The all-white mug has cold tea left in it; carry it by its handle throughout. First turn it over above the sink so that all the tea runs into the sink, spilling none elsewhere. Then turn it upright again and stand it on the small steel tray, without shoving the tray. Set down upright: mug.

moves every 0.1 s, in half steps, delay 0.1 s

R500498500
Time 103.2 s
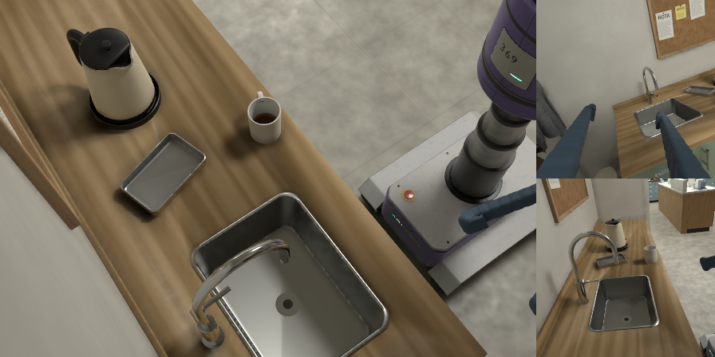C563 R594773345419533451466541585190e679630395

R494498503502500500500
R487496507504502498500
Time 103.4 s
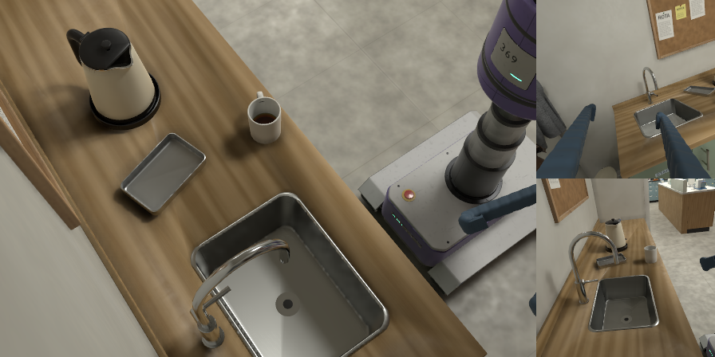C563 R593773345419533451466541585190e679630395

R469496515509504493500
R450498523517504490500
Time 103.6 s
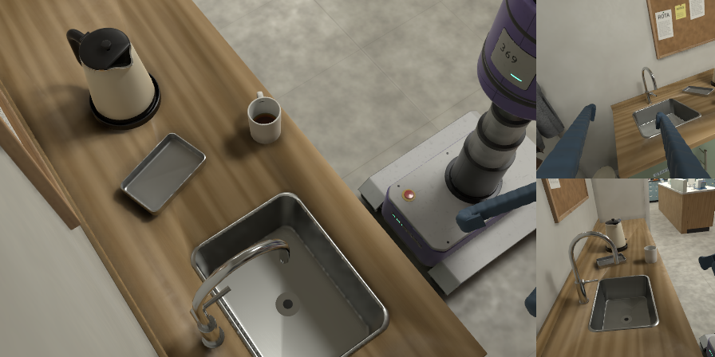C563 R590773346419537454468538587190e675626397

R431500533523504486500
R420500543526502483500
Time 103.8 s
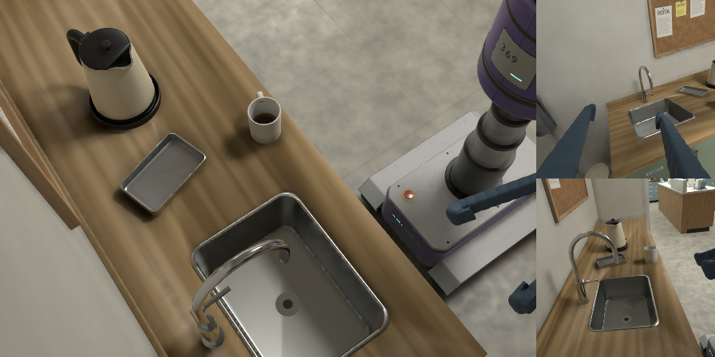C563 R585773349420542457470534589190e671623400

R419500551528500481493
R425500554526498481500
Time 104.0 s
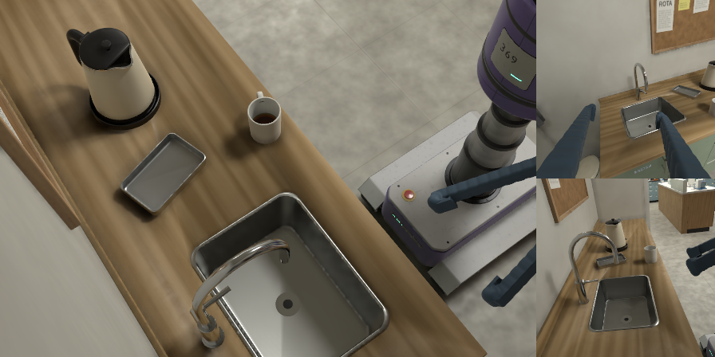C563 R573774356424554464473524593188e654610413

R431502554526494483486
R434502557524492483500
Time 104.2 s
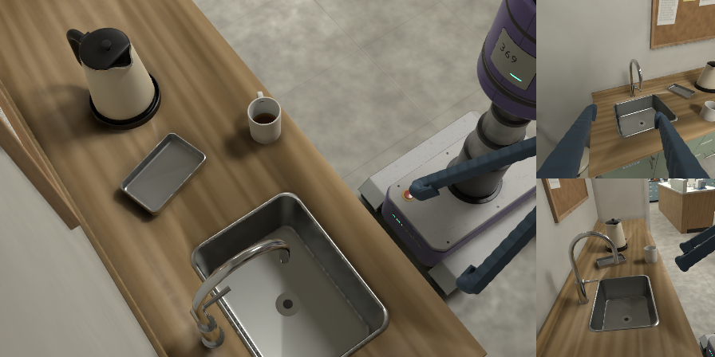C563 R565774361428562468472516595174e645604422

R436504559522492484488
R440504563523488486500
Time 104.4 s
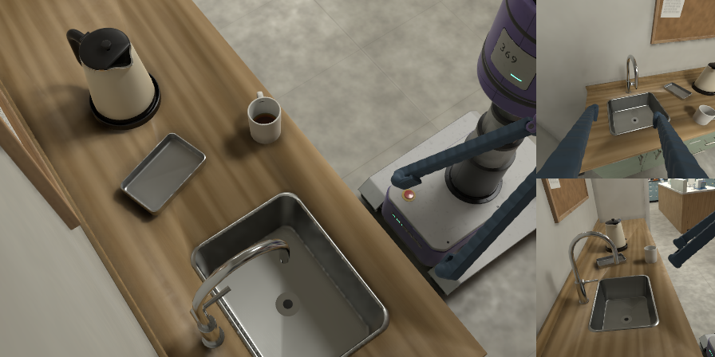C563 R558775368434569471470510595163e637599432

R444504560523486486500
R446504562519486486485
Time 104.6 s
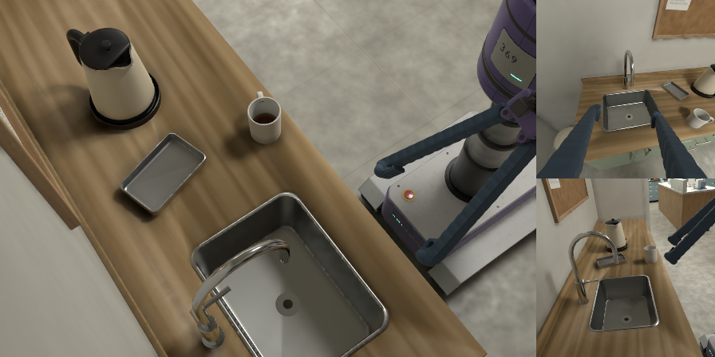C563 R551776375440575474464504593162e631596440

R450506562517484486500
R454508563517482486483
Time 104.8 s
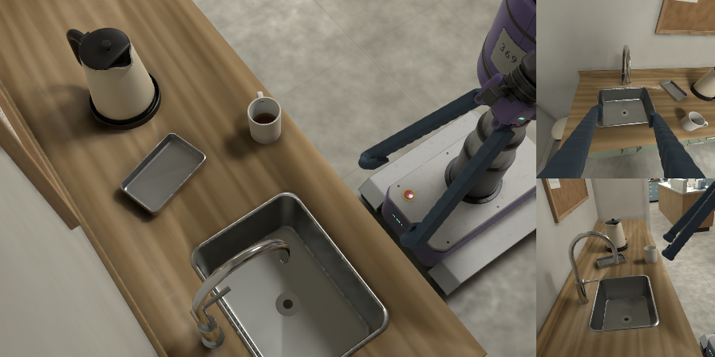C563 R545777382446580475458500591147e626594448

R454506563515482488500
R456506563513482489500
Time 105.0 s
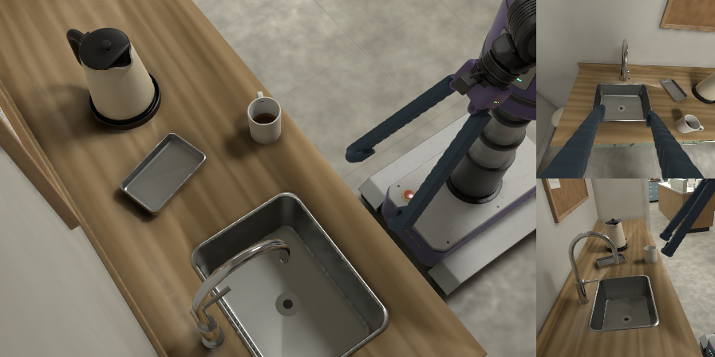C563 R540778389452584475451498587132e621592454

R458508563511480489483
R458508563509480489500
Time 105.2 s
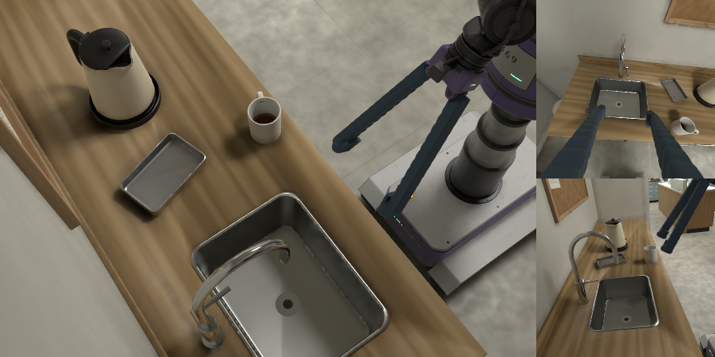C563 R535779396458587475444497583117e616592460

R459510565509480491500
R466510560507480491484
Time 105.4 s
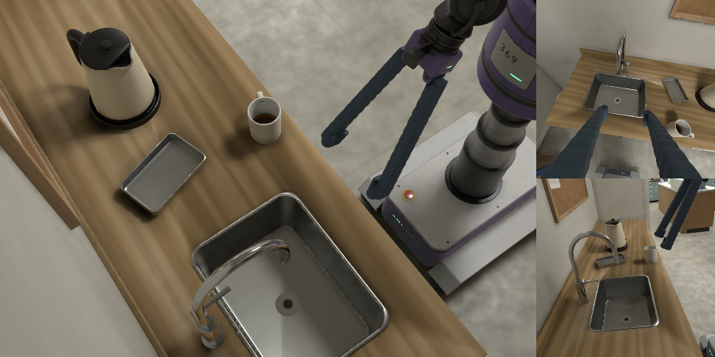C563 R531780403464590474437497578115e612592465

R478508543506486495500
R487508530502492498500
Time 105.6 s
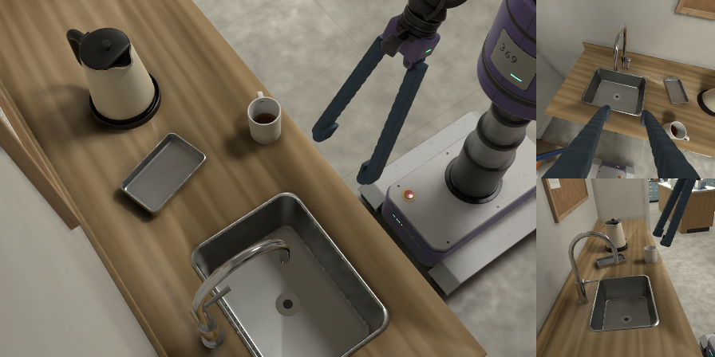C563 R528780407468591473433498574099e610592467

R490504521500494500500
R488504521500494500500
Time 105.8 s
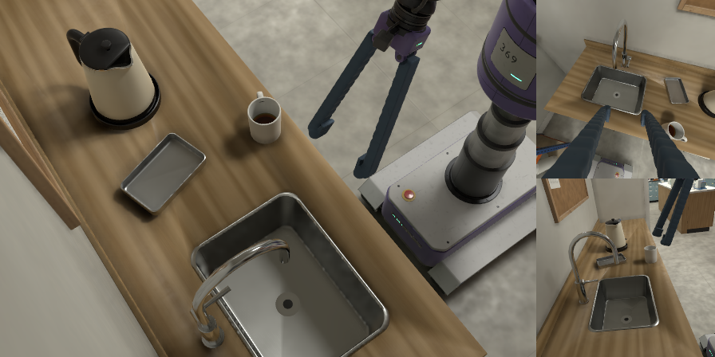C563 R526781410470592473430499572099e606592469

R488502523500492498500
R488502521500492498500
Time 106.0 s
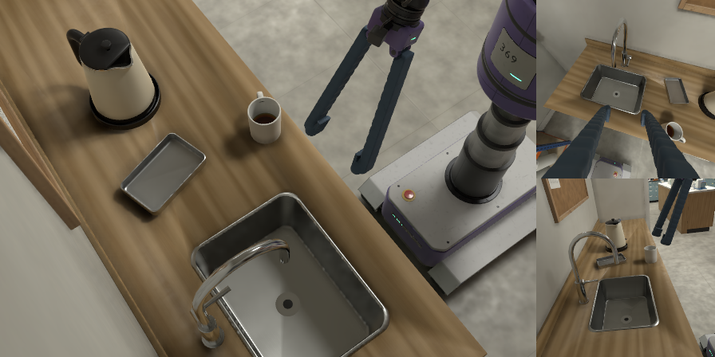C563 R525782412472592472428499569099e605593471

R488502521502494498500
R488502523502492498485
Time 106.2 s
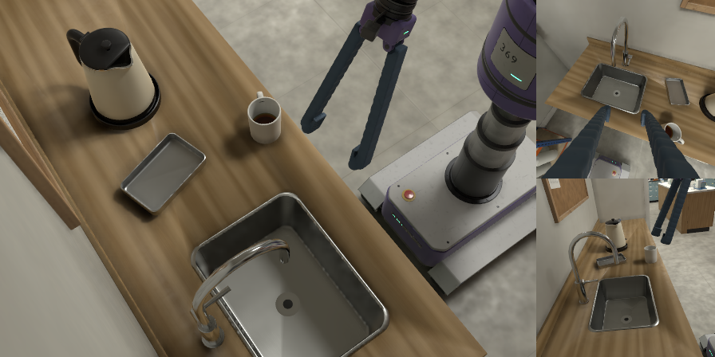C563 R524782414473592471426500568099e603593472

R480504538500486496500
R466506556495478494500
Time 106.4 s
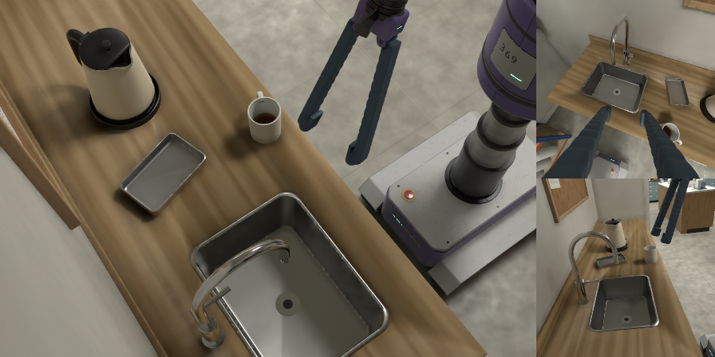C563 R521783418477592470423501563084e599594475

R459508567493476493489
R459508569493476495500
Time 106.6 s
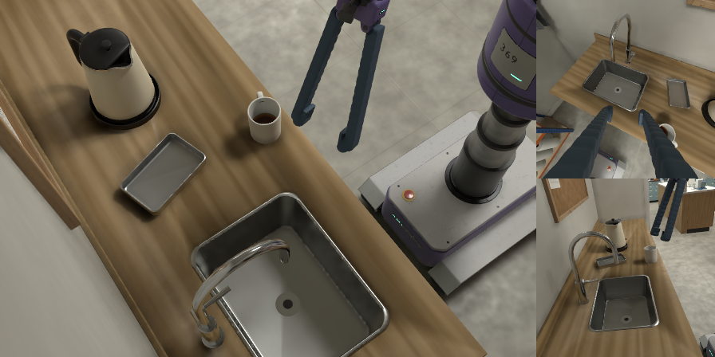C563 R516784426483592465417506555074e592596481

R459508569492474497492
R455510573490474497500
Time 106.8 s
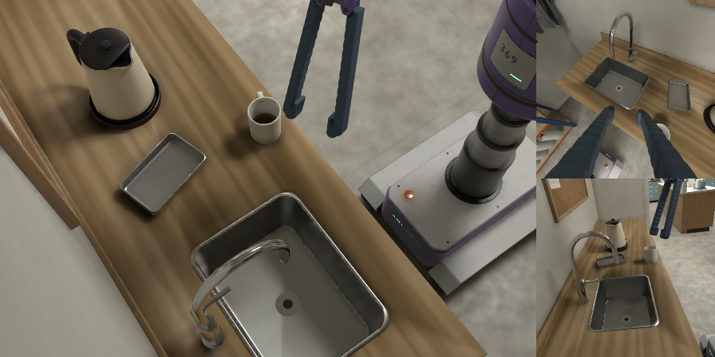C563 R513785431487591462413508549068e589598484

R454510575488474499500
R454512577486474501500
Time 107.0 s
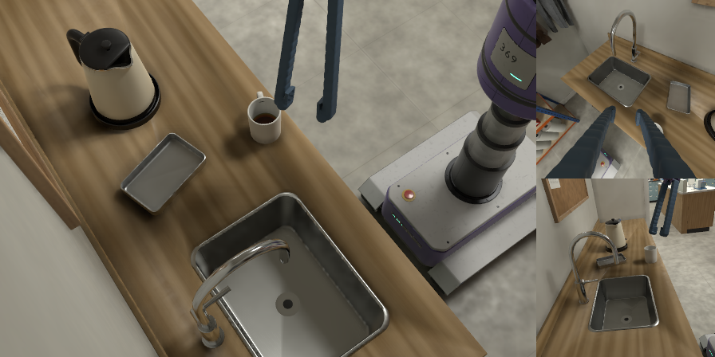C563 R507787442494589455407512536066e576604495

R450514582482474504500
R449520586478474504500
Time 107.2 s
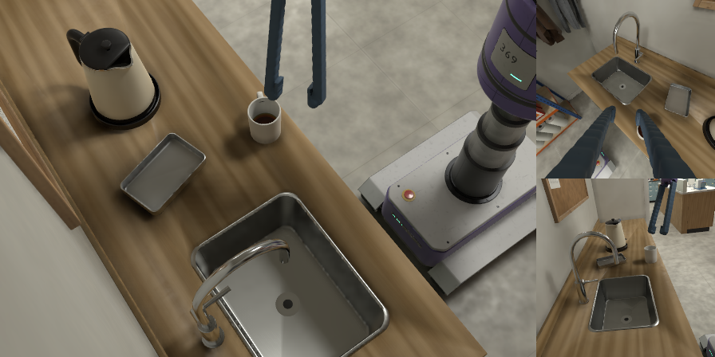C563 R503788449497587450405513528066e572607499

R449524586479474506500
R451526586477476509500
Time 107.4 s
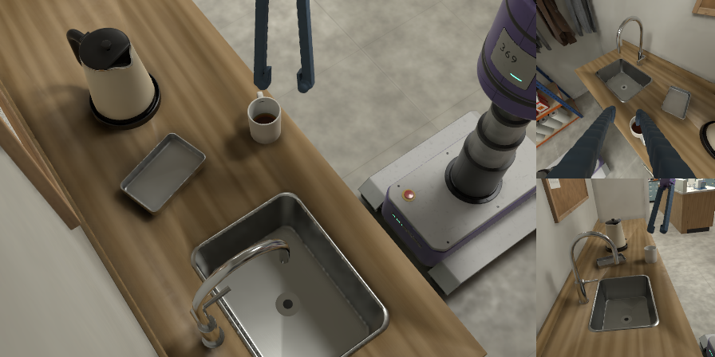C563 R496792461503581441402513514066e558620514

R454530581477478510500
R460536577477478510500
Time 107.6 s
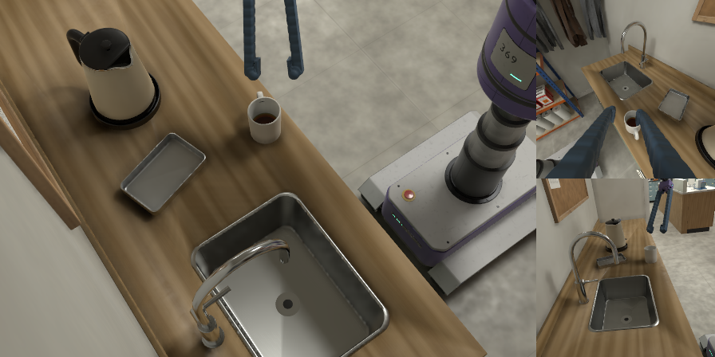C563 R490795470506575434401511503066e550631525

R465540570479480510500
R466542562479482510500
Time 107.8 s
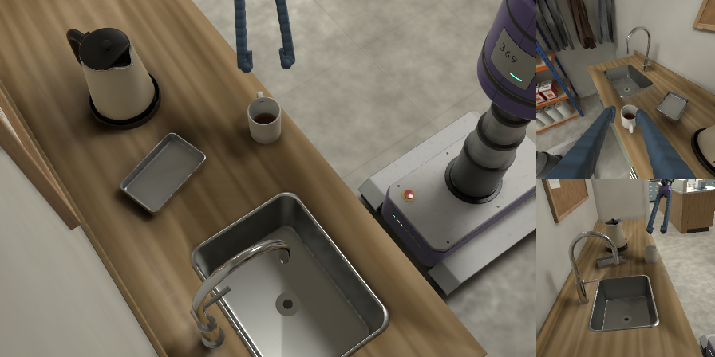C563 R486800478510569429401508494066e542643534

R473542551481484510500
R478540541483486508500
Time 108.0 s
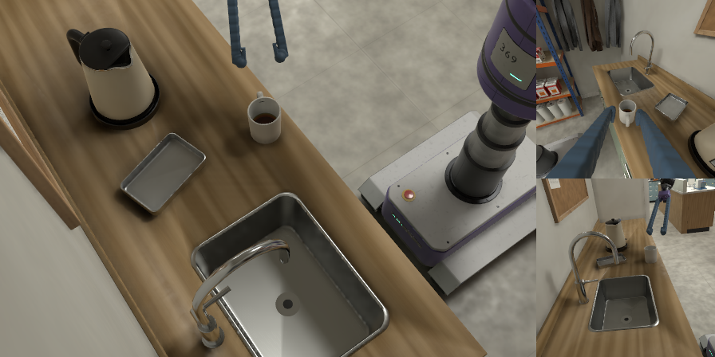C563 R483805484513564424401504486066e537655541

R487530528488490505500
R494518515494494505500
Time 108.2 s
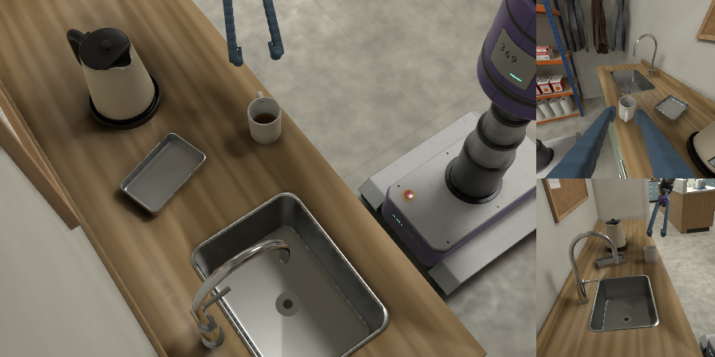C563 R481809488516560422402502481066e533665545

R499506506
R502500502500502502500
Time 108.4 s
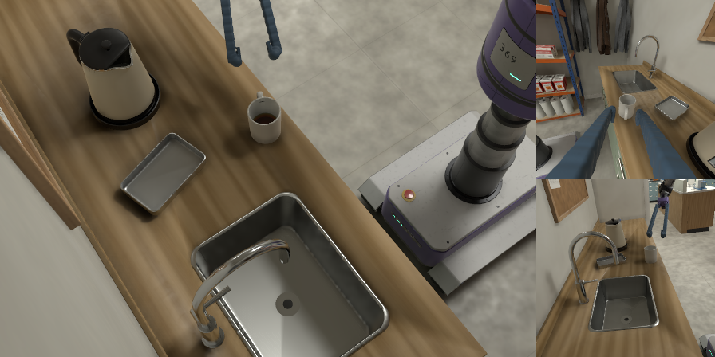C563 R481810488517559421402500479066e533667546

hold
hold
